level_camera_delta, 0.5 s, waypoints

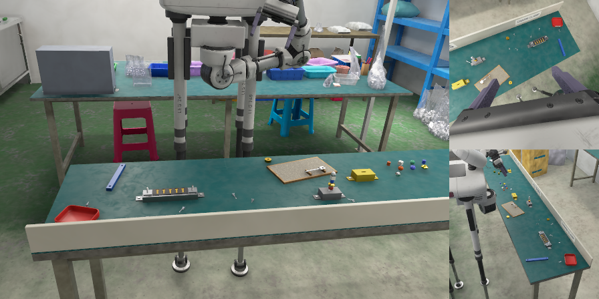R 156 196 1227, -31 82 -48, -95 -28 13, 110. Base. Camera 1502, 2 44 90, 100 -4 0

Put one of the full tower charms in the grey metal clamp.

R499500501500500500500 B539526548
